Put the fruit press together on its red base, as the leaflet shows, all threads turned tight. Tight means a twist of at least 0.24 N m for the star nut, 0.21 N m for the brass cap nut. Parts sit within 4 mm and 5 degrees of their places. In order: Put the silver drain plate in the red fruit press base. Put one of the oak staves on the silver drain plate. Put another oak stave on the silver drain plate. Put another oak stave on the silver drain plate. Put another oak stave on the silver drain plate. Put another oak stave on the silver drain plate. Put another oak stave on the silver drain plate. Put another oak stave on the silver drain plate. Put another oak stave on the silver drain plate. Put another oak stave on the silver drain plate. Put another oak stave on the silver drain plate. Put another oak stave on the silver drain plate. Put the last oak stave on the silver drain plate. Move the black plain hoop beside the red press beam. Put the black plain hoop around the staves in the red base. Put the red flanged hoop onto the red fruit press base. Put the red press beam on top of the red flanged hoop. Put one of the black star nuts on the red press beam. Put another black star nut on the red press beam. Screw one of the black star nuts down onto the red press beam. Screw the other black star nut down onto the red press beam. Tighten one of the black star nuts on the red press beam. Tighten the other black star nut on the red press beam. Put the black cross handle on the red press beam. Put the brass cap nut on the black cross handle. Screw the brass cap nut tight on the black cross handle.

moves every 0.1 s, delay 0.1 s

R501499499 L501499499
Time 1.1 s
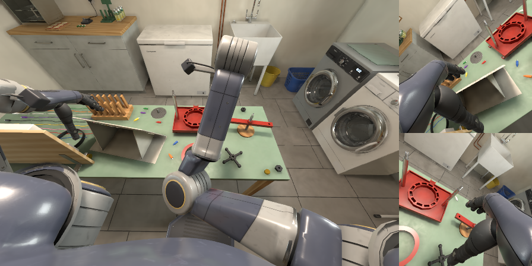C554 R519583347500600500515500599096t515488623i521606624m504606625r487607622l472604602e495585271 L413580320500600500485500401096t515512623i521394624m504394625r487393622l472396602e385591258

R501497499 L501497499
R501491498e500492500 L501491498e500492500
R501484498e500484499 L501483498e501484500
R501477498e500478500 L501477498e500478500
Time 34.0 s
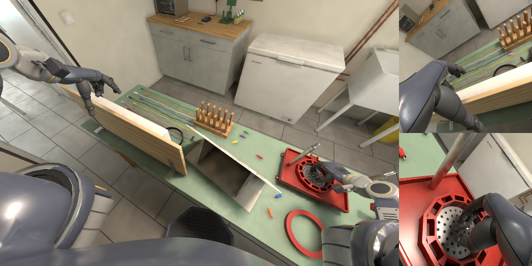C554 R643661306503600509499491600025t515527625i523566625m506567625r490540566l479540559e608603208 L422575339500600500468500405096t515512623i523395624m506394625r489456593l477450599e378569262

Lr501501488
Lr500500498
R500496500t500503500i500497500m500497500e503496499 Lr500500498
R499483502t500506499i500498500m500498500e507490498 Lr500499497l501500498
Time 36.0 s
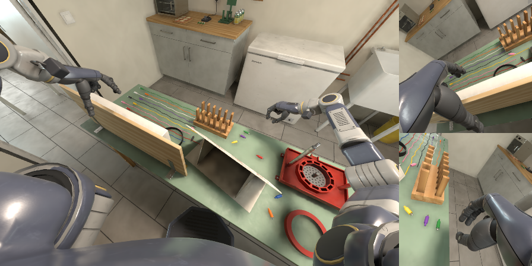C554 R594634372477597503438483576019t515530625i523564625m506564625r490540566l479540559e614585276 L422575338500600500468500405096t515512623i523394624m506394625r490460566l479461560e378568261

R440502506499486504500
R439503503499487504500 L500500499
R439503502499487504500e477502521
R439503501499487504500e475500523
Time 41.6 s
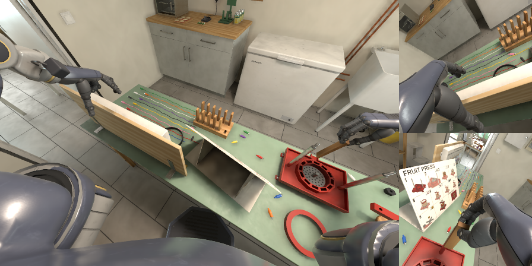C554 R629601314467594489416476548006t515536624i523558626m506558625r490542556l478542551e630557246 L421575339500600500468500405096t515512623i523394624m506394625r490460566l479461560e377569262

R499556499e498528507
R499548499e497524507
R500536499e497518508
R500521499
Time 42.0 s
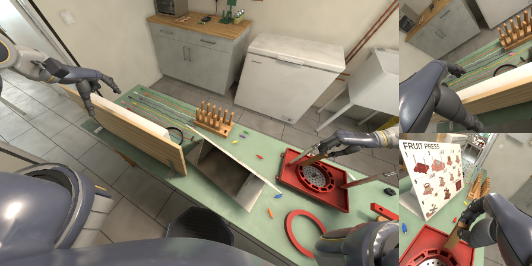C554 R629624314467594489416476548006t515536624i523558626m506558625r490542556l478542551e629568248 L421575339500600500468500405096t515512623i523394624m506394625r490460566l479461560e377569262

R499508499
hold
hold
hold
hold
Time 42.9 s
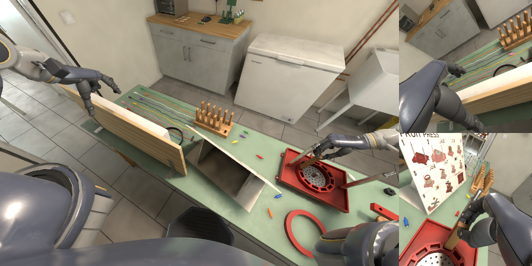C554 R629629315472595485416483551006t515536624i523558626m506558625r490542556l478542551e628570250 L421575339500600500468500405096t515512623i523394624m506394625r490460566l479461560e377569262

R499502499
R499504498
R500506499
R500506499
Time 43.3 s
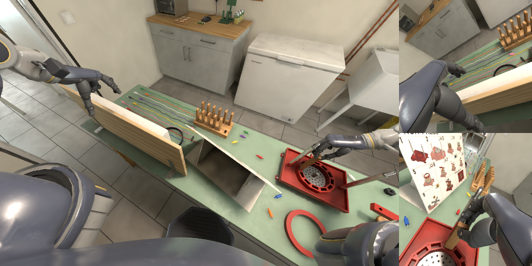C554 R629630315472595484416484552006t515536624i523558626m506558625r490542556l478542551e628570250 L421575339500600500468500405096t515512623i523394624m506394625r490460566l479461560e377569262

R499504499
hold
hold
hold
R500504499
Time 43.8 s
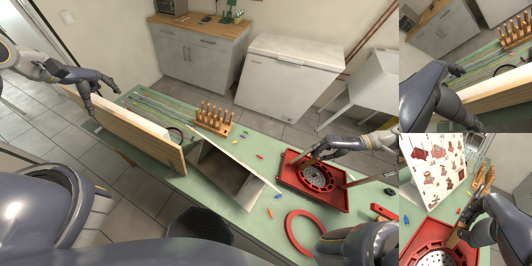C554 R629632315472595484416484552006t515536624i523558626m506558625r490542556l478542551e628571250 L421575339500600500468500405096t515512623i523394624m506394625r490460566l479461560e378569262

R500509499
R499511499
R499509499
R500505499
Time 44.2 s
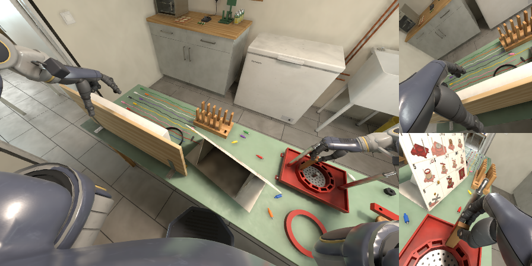C554 R629635315472595484416484552006t515536624i523558626m506558625r490542556l478542551e627573251 L421575339500600500468500405096t515512623i523394624m506394625r490460566l479461560e377569262

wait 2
Rt503519493i499490496m499491496
Rt501507498i500497499m500497499
Rt500499500i500501500m500501500
Rt500498500i499502500m500502500
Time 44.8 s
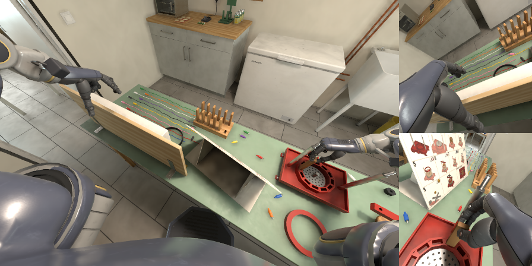C554 R629636315472595484416484552008t515535625i524558626m506558625r490542556l478542551e627574251 L421575339500600500468500405096t515512623i523394624m506394625r490460566l479461560e378569262

Rt500497500i499503500m500503500
Rt500497500i499504500m500504500
Rt500495500i500504500m500505500r500500503l501498502
Rt500497500i501503500m500502500r500499504l500499503
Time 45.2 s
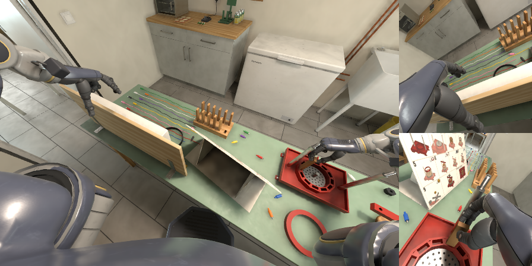C554 R629636315472595484416484552016t515532625i522562626m506563625r490542556l478542551e627574251 L421575339500600500468500405096t515512623i523394624m506394625r490460566l479461560e378569262

Ri501501500m500501500r500498507l500498505
Rl500499503
Rr500500503
Rr500500502l500500502
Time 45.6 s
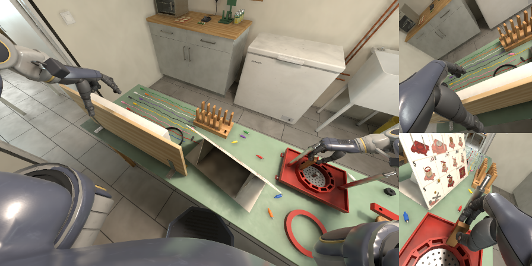C554 R629636315472595484416484552020t515529625i523564626m506564625r490540564l478540556e627574251 L421575339500600500468500405096t515512623i523394624m506394625r490460566l479461560e378569262

R499497499r500500502
R499482499e503489497
R500465499r500500501l501500501e505480495
R500450499e505474493
R499443499l500500501e505472495
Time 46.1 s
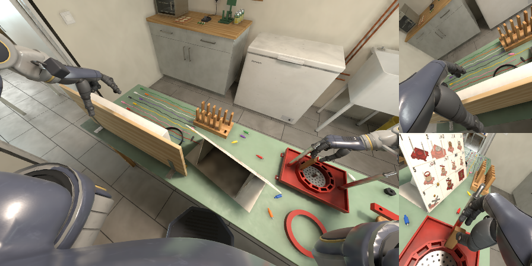C554 R629629315472595484416484552020t515529625i523564626m506564625r490540565l478540558e628569250 L421575339500600500468500405096t515512623i523394624m506394625r490460566l479461560e377569262

R499451499e502477495
R499464499l500499501e501483498
R500481499
hold
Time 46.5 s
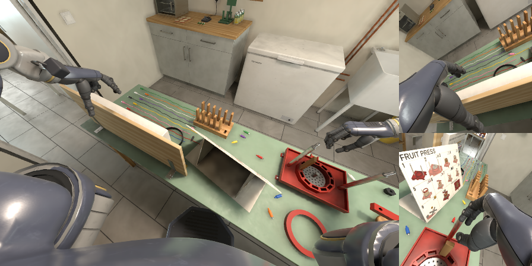C554 R629608315473595484416484552020t515529625i523564626m506564625r490540566l478539559e630559247 L421575339500600500468500405096t515512623i523394624m506394625r490460566l479461560e378569262

hold
hold
hold
hold
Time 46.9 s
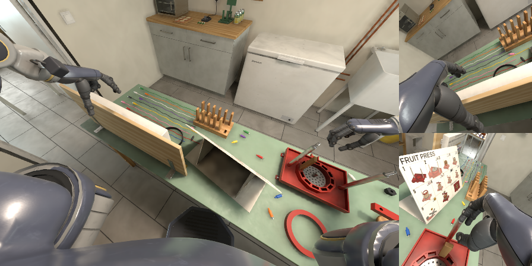C554 R629607315472595484416484552020t515529625i523564626m506564625r490540566l479539560e630558247 L421574339500600500468500405096t515512623i523394624m506394625r490460566l479461560e377568262

B501504495
B505516483
B510531467
B514541455
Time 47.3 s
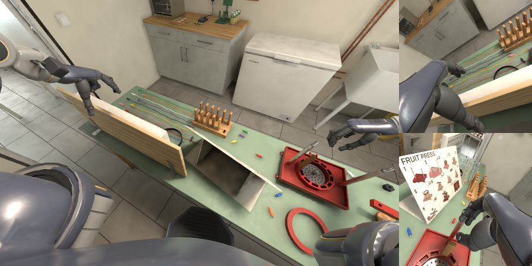C554 R629607315472595484416483552020t515529625i523564626m506564625r490540566l479539560e629558249 L421574339499600500468500405096t515512623i523394624m506394625r490460566l479461560e376568261

B516544451
B514540457
B509528470
B504512486
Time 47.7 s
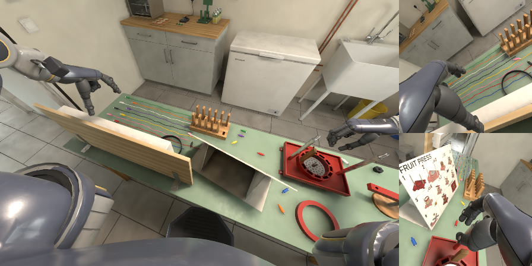C554 R630606315473595484416485552020t515529625i523564626m506564625r490540566l479539560e633558247 L422575339501600499468500405096t515512623i523394624m506394625r490460566l479461560e381568259

hold
hold
hold
hold
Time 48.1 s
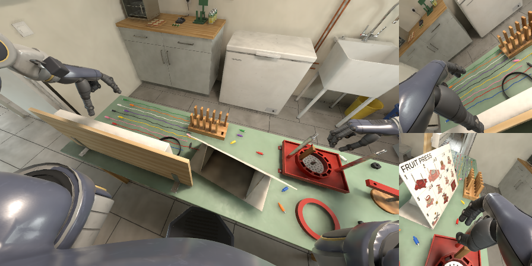C554 R629607315472595484416484552020t515529625i523564626m506564625r490540566l479539560e628558248 L421574339499600500468500405096t515512623i523394624m506394625r490460566l479461560e376568262

hold
hold
hold
hold
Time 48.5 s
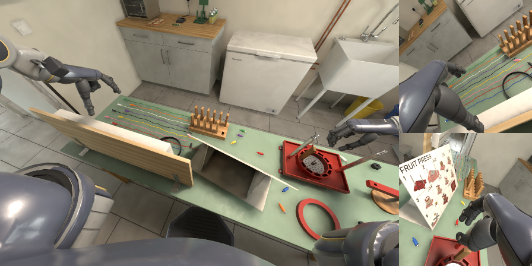C554 R629606315472595484416484552020t515529625i523564626m506564625r490540566l479539560e630558247 L422575339500600500468500405096t515512623i523394624m506394625r490460566l479461560e378568262

R487502505501500499500
R471505514503499498500
R457508521504498497500e500501498
R450509525504498496500e499501502
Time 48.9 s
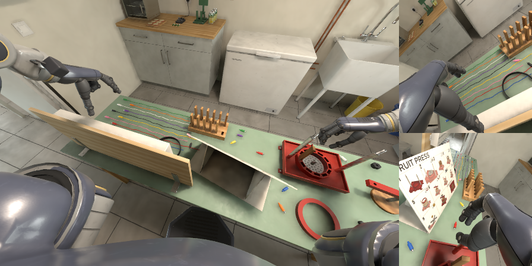C554 R621608319474596486415484550020t515529625i523564626m506564625r490540566l479539560e630559246 L421574339500600500468500405096t515512623i523394624m506394625r490460566l479461560e377568262

R447509527505499496500e499503507
R447510527505499497500e498504512
R447510526505498497500e497504518
R447510526505498496500e495504522
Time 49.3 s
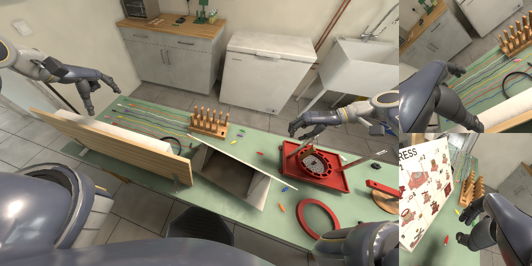C554 R599613331480598492413487547020t515529625i523564626m506564625r490540566l479539560e629559249 L421574339500600500468500405096t515512623i523394624m506394625r490460566l479461560e378568262

R447510526506499496500e494504526
R447510527506499496500e492501529
R447511526505498496500e489504533
R447509527506498497500e486500536
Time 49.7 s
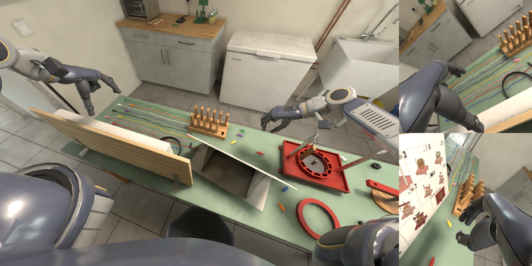C554 R575618344487599499411489544020t515529625i523564626m506564625r490540566l479539560e627560260 L421574339500600500468500405096t515512623i523394624m506394625r490460566l479461560e378568262

R447511526506499497500e483500537
R448511526505499496500e479499539
R448511526505498497500e475501540
R448511527506498497500e472503538
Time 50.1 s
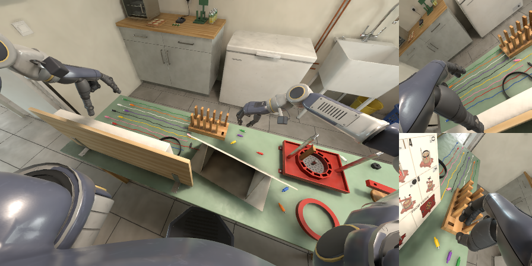C554 R552623356492600505409490540020t515529625i523564626m506564625r490540566l479539560e619560276 L421574339500600500468500405096t515512623i523394624m506394625r490460566l479461560e378568262

R448510527506499497500e467502539
R448510526506499496500e463501538
R449511526506499496500e459503536
R449510526506498497500e456504532
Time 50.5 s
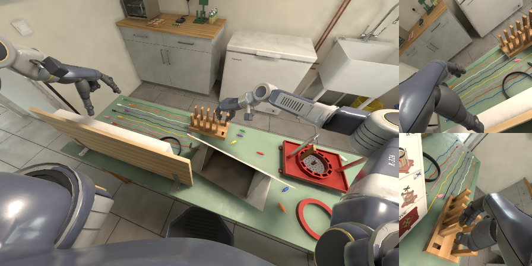C554 R529627368497599513408492537020t515529625i523564626m506564625r490540566l479539560e605560293 L421574339500600500468500405096t515512623i523394624m506394625r490460566l479461560e378568262

R449511527506498497500e451506530
R449512527506499496500e446507527
R449511527506499497500e444510522
R451510525506499497500
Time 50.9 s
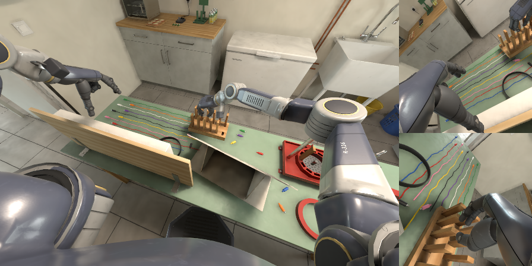C554 R506633380501598521406494534020t515529625i523564626m506564625r490540566l479539560e584563306 L422575338500600500468500405096t515512623i523394624m506394625r490460566l479461560e378569261

R462514519504499497500
R476513513503499498500
R491509506
hold
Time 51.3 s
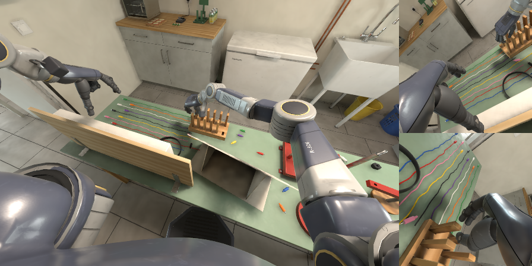C554 R492638388504597525405495532020t515529625i523564626m506564625r490540566l479539560e564568311 L422574338500600500468500405096t515512623i523394624m506394625r490460566l479461560e378568261

R502500499
R501500499501500500500
hold
R501500498
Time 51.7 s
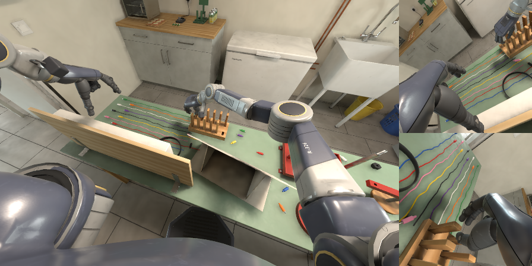C554 R491638388504596526405495532020t515529625i523564626m506564625r490540566l479539560e562569311 L422574338500600500468500405096t515512623i523394624m506394625r490460566l479461560e378568261

R500504498
R499509498500499500500
R499512498
R500512498t500505500i500495500m500496500
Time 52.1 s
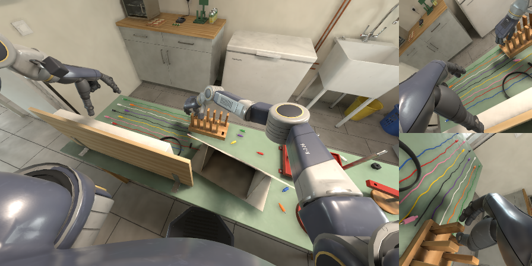C554 R491641388504596526405495531020t515529625i523564626m506564625r490540566l479539560e561571311 L422574338500600500468500405096t515512623i523394624m506394625r490460566l479461560e378568261

R500506499t500506500i500494500
Rt500506500i500494500m500495501
R501499498t500506499i500494499m500495500
Rt500501500i500498500m500495500
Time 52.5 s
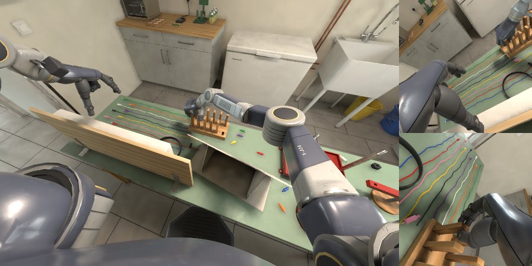C554 R491644388504596526405495531010t515534625i524559626m506560626r490540566l479539560e560574310 L422574338500600500468500405096t515512623i523394624m506394625r490460566l479461560e378568261

Rt501505499i500497499m500498499
Rt501513496i499494498m499496498r500500498l500501498
Rt502520493i498491497m499493496r500500497l501500497
Rt502521492i498491496m499492495l501501497
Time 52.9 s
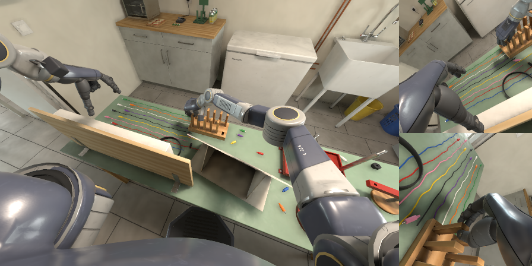C554 R491644388504596526405495531008t515535625i524557626m506559626r490540565l478539558e560573310 L422574338500600500468500405096t515512623i523394624m506394625r490460566l479461560e378568261

Ri498490496m500491495r500500497l501501497
R501496498m500491496r500500497
R501483498i498489496r500500497l500500498e503489502
R501467499r500500497l500500498e506479503
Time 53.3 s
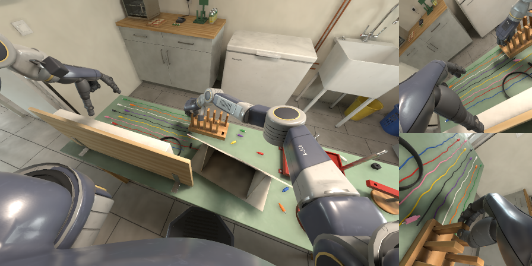C554 R491643388504596526405495531007t515536624i524557625m507559625r490540561l479540555e560573310 L422574338500600500468500405096t515512623i523394624m506394625r490460566l479461560e378568261

R501452499e507471504
R502444498r500501497l500501498e509467502
R503439498e508465500
R508441497500502500500e510465498
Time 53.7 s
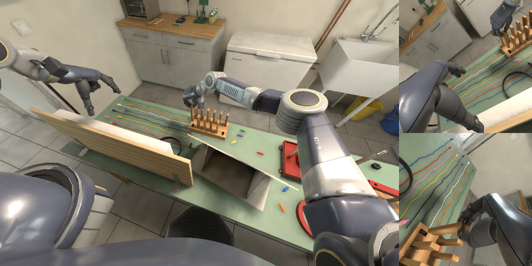C554 R491622388504596526405495531007t515536624i524557625m507559625r490541558l479541552e564561311 L422574338500600500468500405096t515512623i523394624m506394625r490460566l479461560e378568261

R523451495500506501500r499501499l500501499e523468494
R541467492499510501500e535471489
R553484491500514500500e541475484
R558497490500515500500t503519493r500501499e539479482
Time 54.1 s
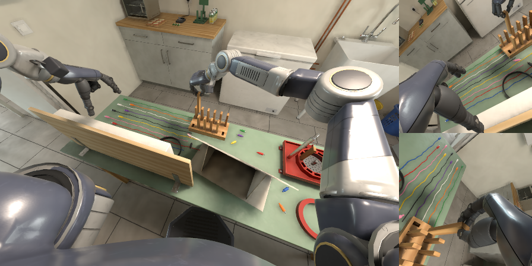C554 R504603386506596526409495542007t515536624i524557625m507559625r490542556l478542551e575546308 L422574338500600500468500405096t515512623i523394624m506394625r490460566l479461560e378568261

R559504489499515500500e536482480
R559505489499516500500e533483478
R559505490500516500500e529483477
R559504490500516500500e525484477
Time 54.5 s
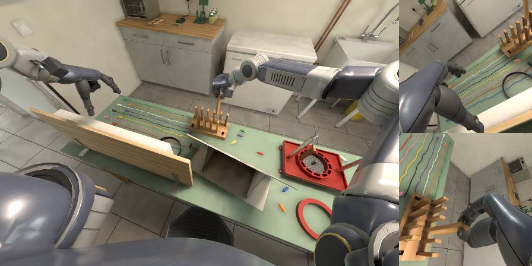C554 R529605382512596523422495562007t515536624i524557625m507559625r490543556l478542551e592537299 L422574338500600500468500405096t515512623i523394624m506394625r490460566l479461560e378568261

R559505489500515500500e526493477
R559506488500515500500e532508476
R559506487500516500500e535520475
R559506486500516500500e533522473
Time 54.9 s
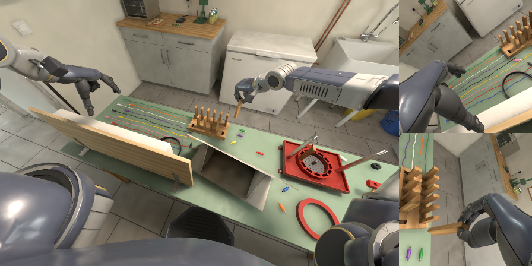C554 R555608377517596520439494579007t515536624i524557625m507559625r490543556l478542551e605534288 L421574339500600500468500405096t515512623i523394624m506394625r490460566l479461560e378568261

R558506484500516500500e529520472
R557507483499516499500e525519472
R556507482499516499500e521517472
R555508480500515500500e517508471
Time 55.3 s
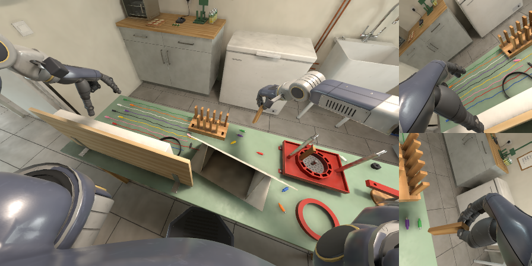C554 R581611371521597515460495592007t515536624i524557625m507559625r490543556l478542551e618543276 L421574339500600500468500405096t515512623i523394624m506394625r490460566l479461560e378568262

R555508478500515500500e514500470
R555509477500516500500e511500473
R554510476500516500500e510501472
R553510475500515500500e508502475
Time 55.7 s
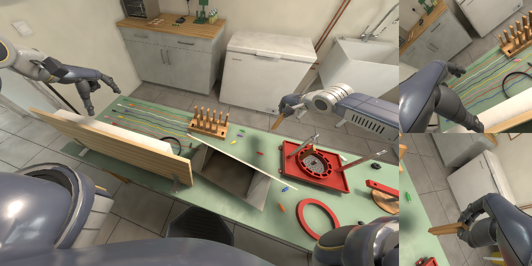C554 R605615362524597510483494598007t515536624i524557625m507559625r490543556l478542551e625544262 L421574339500600500468500405096t515512623i523394624m506394625r490460566l479461560e378568262

R553510474500515499500e507503475
R553509474500516499500e506504476
R553509474500516500500e505506478
R554510474500515500500e503504482
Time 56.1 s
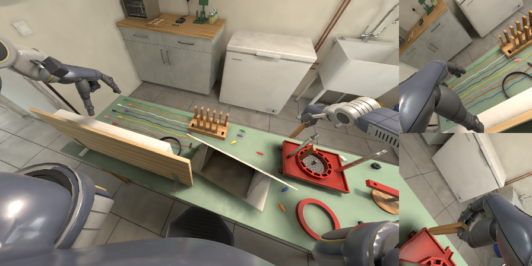C554 R628619351526597504507494600007t515536624i524557625m507559625r490543556l478542551e628546250 L421574339500600500468500405096t515512623i523394624m506394625r490460566l479461560e378568262

R553510475500515500500
R550509476500515500500
R538513481500512499500
R525515487500507499500e501507498
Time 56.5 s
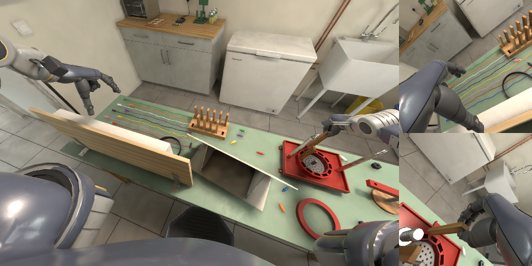C554 R651624340526597498529494596007t515536624i524557625m507559625r490543556l478542551e630548242 L421574339500600500468500405096t515512623i523394624m506394625r490460566l479461560e377568262

R511509494500503500500e500503501
R503502498
hold
R499498500500500499500
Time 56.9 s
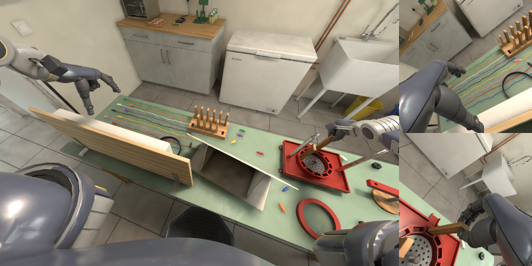C554 R655627338526597497533495594007t515536624i524557625m507559625r490543556l478542551e630550241 L421574339500600500468500405096t515512623i523394624m506394625r490460566l479461560e377568262

hold
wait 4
R499499499
hold
hold
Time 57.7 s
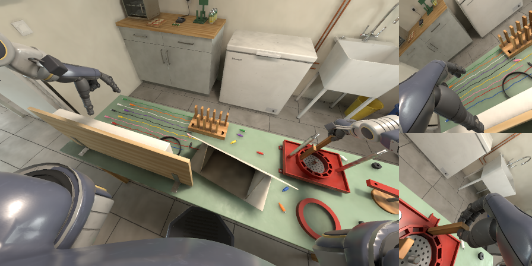C554 R655627338526596497533494594007t515536624i524557625m507559625r490543556l478542551e630550242 L421574339500600500468500405096t515512623i523394624m506394625r490460566l479461560e377568262

hold
R500500499499503501500
R501502500499505501500
R500505500
R499507499500501500500
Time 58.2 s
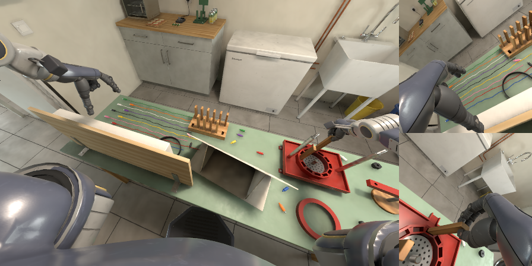C554 R655627338525597495536496593007t515536624i524557625m507559625r490543556l478542551e630550243 L421574339500600500468500405096t515512623i523394624m506394625r490460566l479461560e377568262

R499510498
R500512499
R500512499
R500512499
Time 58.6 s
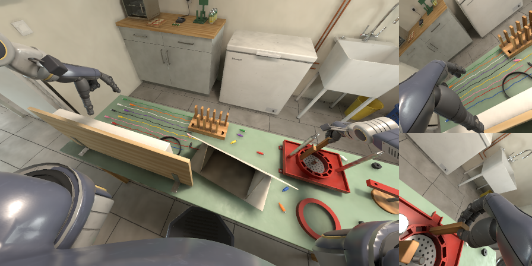C554 R655632338525597494537496593007t515536624i524557625m507559625r490543556l478542551e630553244 L421574339500600500468500405096t515512623i523394624m506394625r490460566l479461560e377568262

R500508499
hold
R499499499
hold
Rt503515495i498492497m499493497
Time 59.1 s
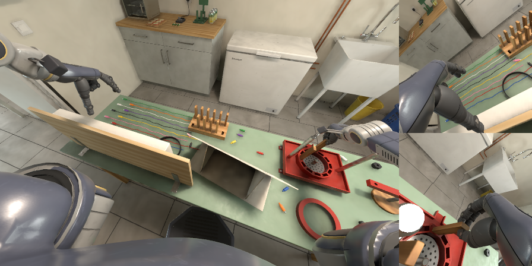C554 R655635338525597494537496593007t515536624i524557625m507559625r490543556l478542551e630556244 L421574339500600500468500405096t515512623i523394624m506394625r490460566l479461560e377568262

Rt501505498i499497499m500498499
Rt500499500i500501500m500501500
Rt500498500i500502500m500502500
Rt500497500i500503500m500503500
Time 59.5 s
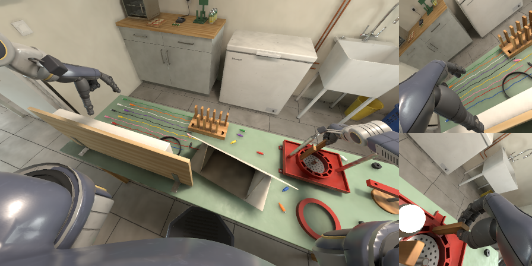C554 R655635338525597494537496593009t515535625i524558626m507559625r490543556l478542551e630556244 L421574339500600500468500405096t515512623i523394624m506394625r490460566l479461560e377568262

Rt500496500i500504500m500504500
Rt500496500i500505500m500504500r500500503l501498502
Ri500503500m500502500r500499504l500499503
Rr500498507l501498506
